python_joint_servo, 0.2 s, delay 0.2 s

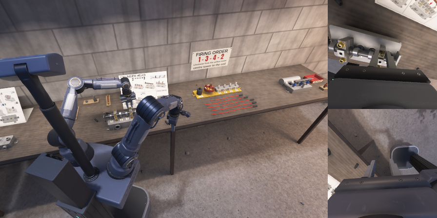R joints 29 11 9 105 -24 59 -100, 382 -387 185, 0 0 -100, -100 -1 0, 40. L joints 1 61 46 74 -58 80 94, 537 13 139, 0 1 -100, 64 -77 -1, 21. Torso joints 577. Base. Camera -348 -550 1037, 70 22 -68, 28 -96 -2
right.servo_j([0.512, 0.188, 0.155, 1.836, -0.416, 1.031, -1.740])
right.gripper.move(0.040)
left.servo_j([0.014, 1.064, 0.807, 1.291, -1.014, 1.390, 1.643])
left.gripper.move(0.021)
torso.move(0.577)
base.move(0.000, 0.000, 0.000)

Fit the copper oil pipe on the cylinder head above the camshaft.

left.servo_j([0.003, 1.043, 0.814, 1.272, -0.995, 1.420, 1.627])
